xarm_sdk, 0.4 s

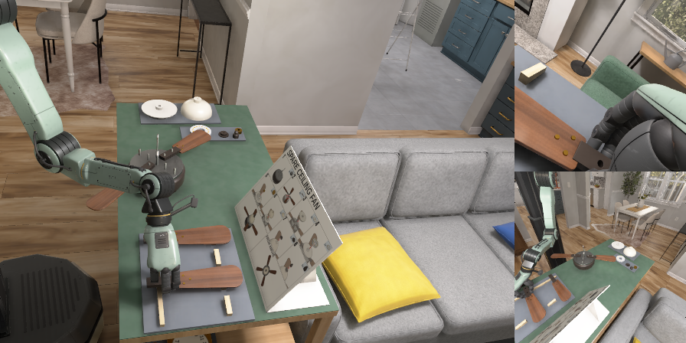R 415 -533 44, 3 -1 -100, -18 -98 0, 20, tips 20 36 149, 32 75 150, 8 75 150, -14 50 71. Base. Camera 172 -1248 1014, 43 68 -60, 89 -42 16
arm.set_servo_cartesian([414.8, -533.2, 43.9, 179.8, -1.8, -10.5])
arm.set_gripper_position(145)
arm.move_thumb(19.7, 36.2, 148.6)
arm.move_index(31.6, 75.0, 150.3)
arm.move_middle(8.3, 75.0, 150.0)
arm.move_ring(-13.8, 49.8, 71.1)
base.move(0.0, 0.0, 0.0)

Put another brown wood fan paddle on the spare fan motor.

arm.set_servo_cartesian([414.3, -532.3, 57.3, 179.9, -4.8, -10.6])
arm.set_gripper_position(37)
arm.move_thumb(23.5, 69.4, 135.3)
arm.move_index(28.6, 57.4, 144.2)
arm.move_middle(7.1, 58.9, 142.7)
arm.move_ring(-13.8, 50.7, 68.5)
base.move(0.1, 0.0, 0.0)
